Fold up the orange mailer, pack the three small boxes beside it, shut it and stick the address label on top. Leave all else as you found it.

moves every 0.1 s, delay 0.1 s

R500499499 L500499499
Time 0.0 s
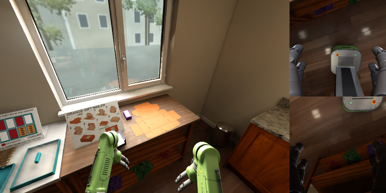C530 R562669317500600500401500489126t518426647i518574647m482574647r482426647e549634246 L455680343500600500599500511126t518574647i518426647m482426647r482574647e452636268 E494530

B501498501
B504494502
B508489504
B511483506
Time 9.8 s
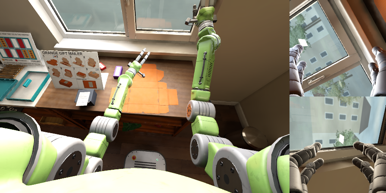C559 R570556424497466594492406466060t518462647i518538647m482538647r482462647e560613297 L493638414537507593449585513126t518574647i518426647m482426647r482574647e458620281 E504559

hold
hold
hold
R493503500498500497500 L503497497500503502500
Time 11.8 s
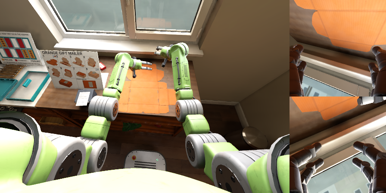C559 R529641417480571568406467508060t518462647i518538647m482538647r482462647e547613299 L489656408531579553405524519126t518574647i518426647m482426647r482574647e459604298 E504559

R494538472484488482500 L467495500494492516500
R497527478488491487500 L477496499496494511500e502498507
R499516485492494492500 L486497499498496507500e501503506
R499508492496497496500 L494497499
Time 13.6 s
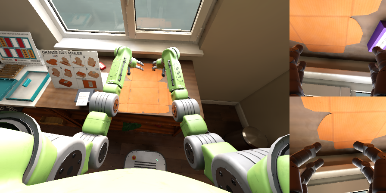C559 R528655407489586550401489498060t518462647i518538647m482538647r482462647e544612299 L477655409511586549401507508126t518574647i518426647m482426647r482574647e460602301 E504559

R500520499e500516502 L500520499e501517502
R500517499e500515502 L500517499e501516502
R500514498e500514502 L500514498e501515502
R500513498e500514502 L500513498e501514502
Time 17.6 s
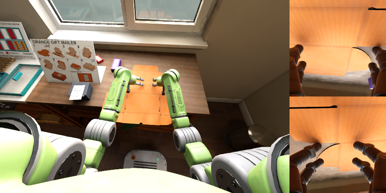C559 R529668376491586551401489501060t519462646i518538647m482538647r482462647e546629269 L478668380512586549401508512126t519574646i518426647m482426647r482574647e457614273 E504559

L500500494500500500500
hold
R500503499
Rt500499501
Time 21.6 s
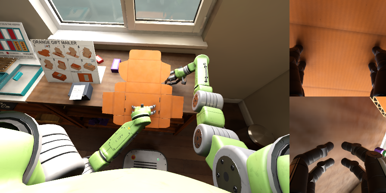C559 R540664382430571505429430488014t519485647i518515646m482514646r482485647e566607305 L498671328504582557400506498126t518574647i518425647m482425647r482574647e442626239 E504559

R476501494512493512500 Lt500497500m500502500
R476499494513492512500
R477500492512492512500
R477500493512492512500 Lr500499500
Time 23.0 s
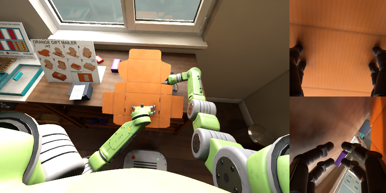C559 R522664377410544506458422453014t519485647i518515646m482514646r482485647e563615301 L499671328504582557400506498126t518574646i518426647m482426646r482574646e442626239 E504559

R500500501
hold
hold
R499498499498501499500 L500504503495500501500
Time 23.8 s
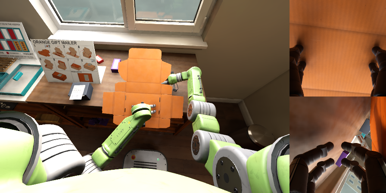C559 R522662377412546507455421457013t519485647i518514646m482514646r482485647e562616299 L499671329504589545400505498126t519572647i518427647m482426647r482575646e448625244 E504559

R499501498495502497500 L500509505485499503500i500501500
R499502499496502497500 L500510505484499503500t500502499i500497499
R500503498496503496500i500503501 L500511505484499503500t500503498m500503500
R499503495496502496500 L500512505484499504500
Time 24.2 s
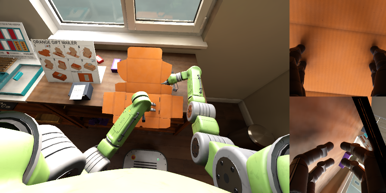C559 R522663376414550506451420464012t519485647i518513646m482514646r482485647e562616298 L499670330504596527400505497126t519572648i518428647m482426647r482575646e454622252 E504559

R499503491497502496500i500504501 L499512504484499504500m500502500r500495502
R499503489498502496500 L499511503484500504500
R498501487498501496500 L499510504485500503500
R498495482497502495500i500504501 L499509512489500502500r500494503
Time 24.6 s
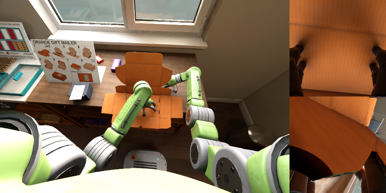C559 R521664371417555506446422469013t519485647i518514647m482514646r482485647e560619292 L499671331501600507400502497126t519574646i518426647m482426646r482576646e460618262 E504559

R498490478496502494500i500504500 L500508521496500502500
R497491482497501494500i500503500 L500507515504500501500r500493503
R497494489498501495500 L499506504511499501500
R497496490498501496500 L498505498514499501500t499497502r500494502
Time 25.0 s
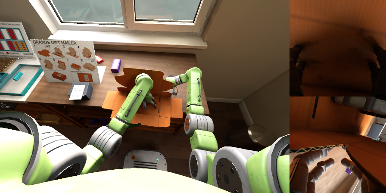C559 R521661364422562506439426473014t519485647i518515646m482514646r482485647e557621283 L499671336500600505400500497126t519576645i518424645m482426646r482574647e461618265 E504559

R497495489498500496500 L498505497515500501500i500504502
R497496490499500495500 L499506497516500501500t498496502m500499500r500499500
R497496490499501495500 L498507497516500501500i500505503r500503499
R497497490498501495500 L498507497515500501500t498495502i500506503r500504499
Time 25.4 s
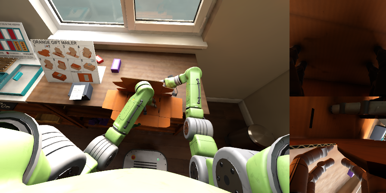C559 R520659360426567506433430476013t519485647i518514646m482514646r482485647e556621280 L499670336499596527400500496126t519577646i518423645m482427647r482570648e457622255 E504559

R497498492498500496500 L499508498515500501500t498495502i500507503r500504499
R496500492497501495500i500502501 L499508498516500501500t498494502i500508503r500502499
R495501492497502493500i500500501 L498509498516500502500i500509503
R493501492496503491500t502498500i500498500 L498509498516500503500
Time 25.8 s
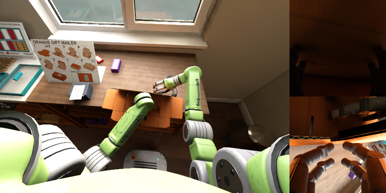C559 R520657357430571506430433477015t517487646i518518647m482514646r482485647e554620277 L499669335500588547400502496126t518577646i518422645m482426647r482574647e450625246 E504559

R492502492496503490500 L498509499516500503500t500492503i500510504
R492503492496504491500 L498510499516500503500t501492503i500511504
R493502492496504491500t503498501 L498510500516499503500t501491504i500512505
R494501493496504491500 L498509500516499502500i500513505
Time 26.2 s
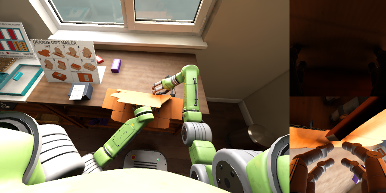C559 R518657354438579504422440480015t518485646i518516647m482514646r482485647e552620276 L499668334499576565400501497126t517577646i518422645m482426647r482574647e443627241 E504559

R495500496497503492500 L498508499514500502500t502490504i500513505
R496503495498503494500 L498508497509501501500i500512504
R497505494498503496500t500501500 L498508495t503491502i500513504
R497507492498502497500 L498508492
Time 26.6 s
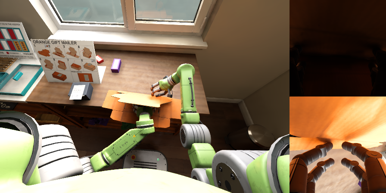C559 R517658352447585504416448486016t519484647i518516647m482514646r482485647e551619273 L500668333498564577400501496126t516575647i518425646m482426647r482574647e439628239 E504559

R497507492498502498500 L497508491t504491502
R497505494 L497508492
R497504496
L498509497499500501500t505492503
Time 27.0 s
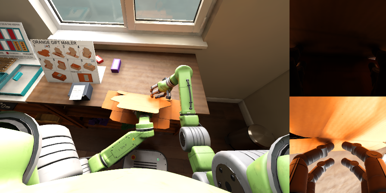C559 R516659350449586504414450488013t518486646i518516647m482514646r482485647e550620272 L499668331498564577400501496126t516573647i518427647m482426647r482574647e437628239 E504559

hold
Lt505493503
Rt501498502 Lt506493502
hold
Rt501497502 Lt506494502
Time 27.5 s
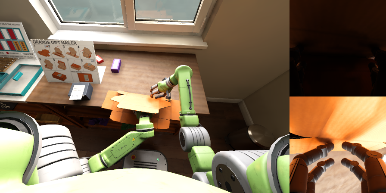C559 R516659350449586504414450488013t518486646i518516647m482514646r482485647e550619272 L499668331498563577400501497126t517573647i518427647m482426647r482574647e438628239 E504559

hold
Lt506494502i500509504
Rt501496501
Lt506494501
Li500508503
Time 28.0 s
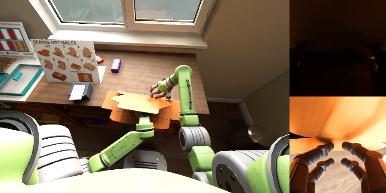C559 R516659350449586504414450488014t519486646i518516647m482514646r482485647e550619272 L500668331498563577400500497126t518573647i518427648m482426647r482574647e438628239 E504559

Lt505495501i500508502
Lt505495501
Rt500496502 Li500507502
Lt505495501
hold
Lt505496502
hold
R499504499500499501500 Li500506502
R499502502501493504500t501495502
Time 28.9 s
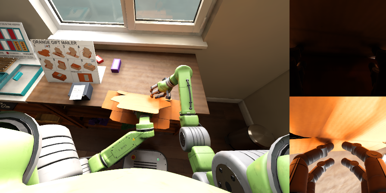C559 R516659350449586504414450488014t518486647i518516647m482514646r482485647e550619272 L499668331498563577400500497126t518573647i518427647m482426647r482574647e438628239 E504559

R500499505503488506500
R501496507504485508500t501495501 Lt505497501
R502496509504485508500 Li500505502
R505498516505487509500 Lt505497500
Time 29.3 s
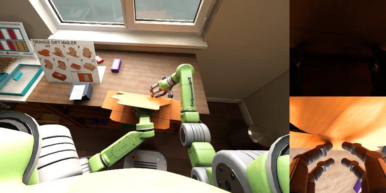C559 R516657352441581497423443471017t519482648i518516647m482514646r482485647e552618278 L500668331498563577400500497126t518573647i518427647m482426647r482574647e438628239 E504559

R508501523507489510500t500499500 Lt505498500
R513505532509491511500t500503499i500497499 Li500505501
R516508539510493511500t499500499i500501499m500504500r500496500
R521505537511493509500t499494499i500509500m500510500r500491500 Li500504501
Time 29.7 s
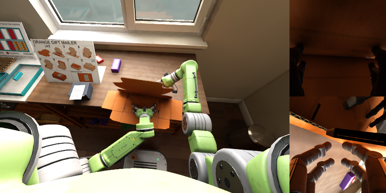C559 R520658363430571494439436454017t519482647i518515647m482514646r482485647e557615292 L500668331498563577400500497126t518573647i518427647m482426647r482574647e438628239 E504559

R525501528513492506500t500488500i500515500m500515500r500486500
R530495514514491501500t500484500i500518500m500518500r500483500 Lt505498500
R534490501514490496500t500484500i500518500m500518500r500483500
R534487495514490494500i500514500m500512500r500488500 Lt505499500
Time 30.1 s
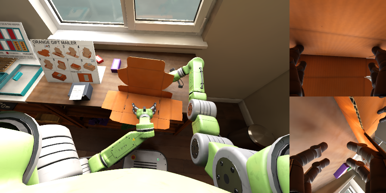C559 R531658372426567497450442435046t518468647i518531647m482531646r482470647e563612298 L499668331498564577400500497126t519573646i518427647m482426647r482574647e438628238 E504559

R534488494514490493500i500511500 Li500503502
R534489494513490493500i500507499
R534488494512490494500i500502500
R531488492512490493500i500498500
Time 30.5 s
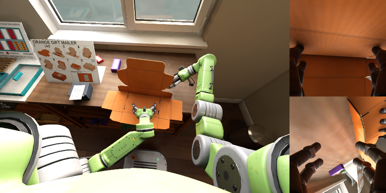C559 R547653370433574501457462418067t518460647i518543646m482539646r482461647e568611296 L500668331498563577400500497126t519573646i518427647m482426647r482574647e438628239 E504559

R528489489512490491500i500497500 L497508497i500502501
R522491485511491489500i500497500 L497499494495499500500
R516492481510492488500 L497488491491499500500
R510493476510494487500 L498482495489499499500t503500501i500501500
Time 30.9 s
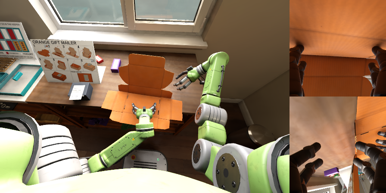C559 R558649365444582506465483408065t518460647i518541646m482540646r482461647e568613288 L499667329497567574400499497126t522573647i518428648m482426647r482574647e438627238 E504559

R506494472509495486500 L499483500487499499500t497501501i500498499
R503496470508495485500 L500487504485499499500t496501500e521498511
R502496471508496485500e485508467 L500490507484500499500e514502508
R502497472508496485500 L500492508484500500500t498500499
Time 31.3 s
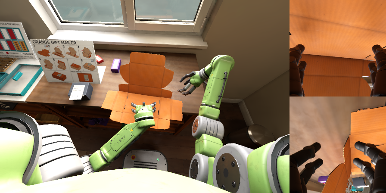C559 R562647354462591516471504404064t518460647i518540646m482540646r482461647e562618274 L499661330498580559400500496126t520573647i518427647m482426647r482574647e445625242 E504559

R502497474507496486500 L501493508484500500500
R501498483504497492500 L500493508484500500500
L500493508486500500500
R499501499499500500500 L500495505491500500500
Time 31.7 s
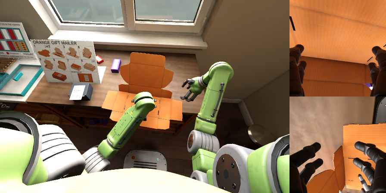C559 R564646346476594523477517404064t518460647i518540646m482540646r482461647e559622266 L499659333499592539400500497126t519573646i518427647m482426647r482574647e455622252 E504559

hold
hold
hold
hold
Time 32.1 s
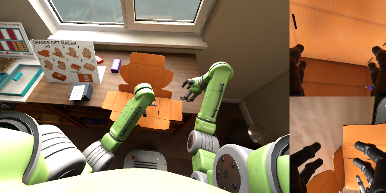C559 R564646345475594522476516404064t518460647i518540646m482540646r482461647e558622266 L499658333499594534400500497126t519573646i518427647m482426647r482574647e455621253 E504559

hold
L499500500
R499499499
R499499498 L499500500
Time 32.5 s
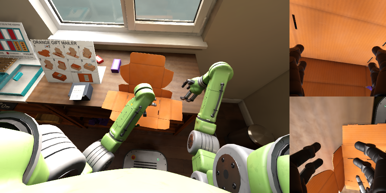C559 R564646345475594522476516404064t518460647i518540646m482540646r482461647e558622266 L499658333499594534400500497126t519573646i518427647m482426647r482574647e455621253 E504559

hold
hold
hold
B497501500
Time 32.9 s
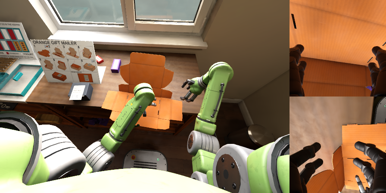C559 R563646345475594522476516404064t518460647i518540646m482540646r482461647e558622266 L499658334499594534400500497126t519573646i518427647m482426647r482574647e455621253 E504559

B486505500
B471511499
B459516498
B451520498
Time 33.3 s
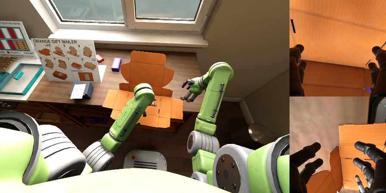C559 R563647343475594521476515404064t518460647i518540646m482540646r482461647e555622259 L498659332498594533400499497126t519573646i518427647m482426647r482574647e452621246 E504559

B448521498
B451519498
B461515499
B475510499
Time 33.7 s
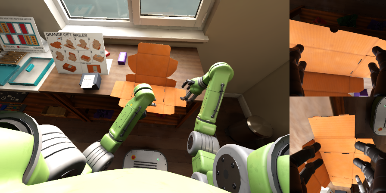C558 R564645346476594523476517404064t518460647i518540646m482540646r482461647e559622267 L499658335499594535400500497126t519574646i518427647m482426647r482574647e456622254 E505559

B490504499
hold
hold
hold
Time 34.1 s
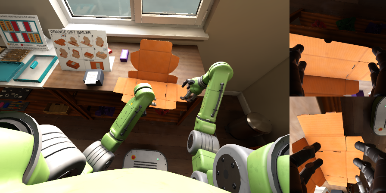C559 R564646345475594522476516404064t518460647i518540646m482540646r482461647e559622266 L499658334499594534400500497126t519574646i518427647m482426647r482574647e456621253 E504559

hold
hold
hold
hold
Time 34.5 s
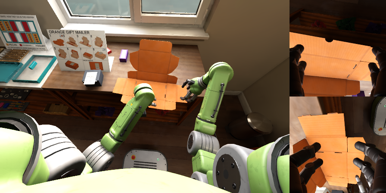C559 R563646345475594522476516404064t518460647i518540646m482540646r482461647e558622266 L499658334499594534400500497126t519574646i518427647m482426647r482574647e455621253 E504559

hold
hold
R487504494504500496500 L497501514498502500500
R472508487508501492500 L494502529496504500500
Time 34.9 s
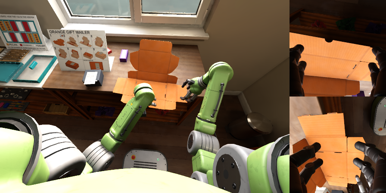C559 R563646345476594523476517404064t518460647i518540646m482540646r482461647e557624263 L499659334499594534400500497126t519574646i518427647m482426647r482574647e456621254 E504559

R463510482511501490500 L492503540494505500500
R459512482512501489500 L491504546493505500500
R458513482512501489500 L491504549493506500500
R459514482512501489500 L491504550493506501500
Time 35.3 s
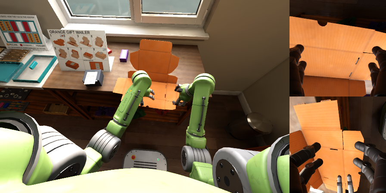C559 R547651339491592538479536409064t518460647i518540646m482540646r482460647e551635246 L496661353501597524400499504126t519574646i518427647m482426647r482574647e464618273 E504559

R460514482513501489500 L492503549493506501500
R461515483513501489500 L492504548494506500500
R466517488511500492500 L493507540495505500500
R472521494510500495500 L495510530496504500500
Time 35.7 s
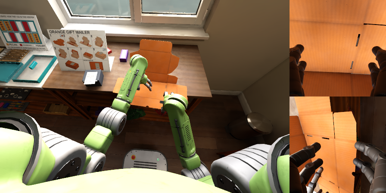C559 R531658332507583555485555418064t518460647i518540646m482540646r482460647e555639233 L492663373501599513401500513126t519574646i518427647m482426647r482574647e467611295 E504559

R478524499508500497500 L497515516
R483525503507500498500 L498518505
R487521507505500499500 L499516499
R491516510504499500500 L500511499
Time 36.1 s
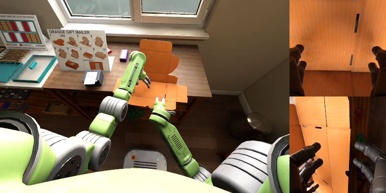C559 R522668332511576564488565425064t518460647i518540646m482540646r482460647e558640232 L491670379502600510401500516126t519574646i518427647m482426647r482574647e468611299 E504559

R497508515 L500509499
R501499518 L500511499
R502487515497500500500
R502477511494500501500 Lt499500501
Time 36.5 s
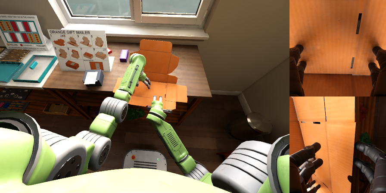C559 R521670340510575565488566426064t518460647i518540646m482540646r482460647e554641238 L491671381502599511401500516126t519574646i518426647m482426647r482574647e468611301 E504559

R502472515491501502500 L500511498
R503471521488500502500
R504473528487500502500i500496500m500496500
R504479532487500502500i500494500m500494500
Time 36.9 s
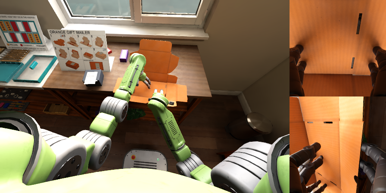C559 R522660346509584554487555417069t518460647i518545647m482545647r482460647e546638252 L491671381502599511401500515126t519575647i518426647m482426647r482574647e468611301 E504559

R505486534488500502500i500493500m500492500 Lt499498501
R505492535489500502500i500492500m500491500 Li500501500
R505499532490501502500i500491500m500491500
R505505528492501501500m500491500
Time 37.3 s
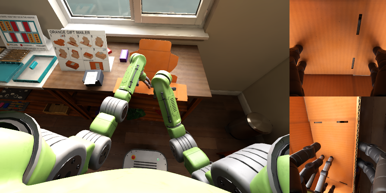C559 R524655359506592538486538409066t518460647i518542647m482543647r482460647e541630272 L491671381502599511401500515126t518575647i518425646m482426647r482574647e468611301 E504559

R504508522494500501500i500493500m500492500 Lt500497501
R503508517495500501500m500492500 Li500502501
R502505510
Rm500493499 L499511497
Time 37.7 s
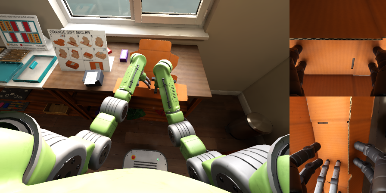C559 R525659367505596529485529406063t518460647i518539647m482540647r482460647e541627281 L491671381501599511401500515126t518575646i518425646m482426647r482574647e468611300 E504559

Lt500497501
R500500501500500500500i500497499 Li500503502
Lt499496501
Ri500499500m500496500 Li500504502
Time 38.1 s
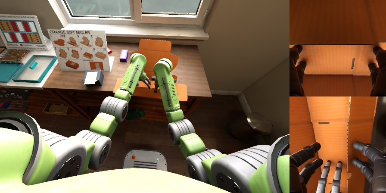C559 R525659368505596528485529405061t518460647i518537647m482538646r482460647e541627281 L491671381501599511401500515126t519575646i518425646m482426647r482574647e468611301 E504559

hold
Ri500501500m500497500
Li500505502
Lt499495502
Ri500502500m500497500
hold
Rm500498500 Li500506502
hold
Lt500494502
hold
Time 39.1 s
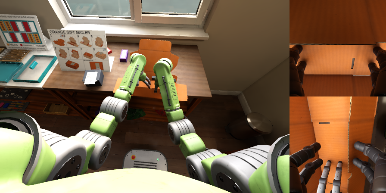C559 R525658368504596528485529405063t518460647i518539646m482539646r482460647e541627281 L491671381502599511401500515126t518575646i518425646m482426647r482574647e468611301 E504559

R501501498t500497500i500503500m500501500r500497500 Li500507503
R503497490501499501500t500492500i500509500m500508500r500492500 Lt499494503
R507494480501497502500t500490500i500510500m500512500r500490500 Lt499493503
R518500473498497505500m500512500 Li500508503
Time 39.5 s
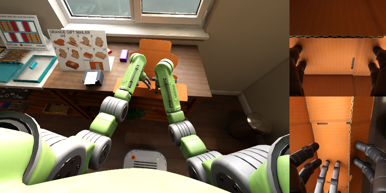C559 R527657363502596529486529405077t518453647i518546647m482546647r482454647e542628277 L491671380501599510401500515126t519575646i518425646m482426647r482574647e468611300 E504559

R530509471495498509500i500504500m500508500
R536513474493498511500m500503500
R537514479492497513500m500499500 Li500509503
R537514487491498514500m500497500e519501498
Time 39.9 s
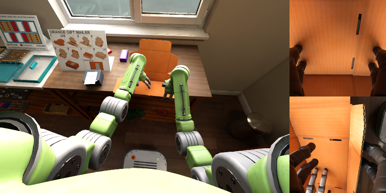C559 R540662352486597521486519403084t518450647i518550647m482553647r482450647e550630268 L491671381501599511401500515126t518575646i518425646m482426647r482574647e468611301 E504559

R536515493491499514500e519498509
R535514499491499514500e520495515 Lt499492503i500509503
R533513504491498513500
R522508515494499508500
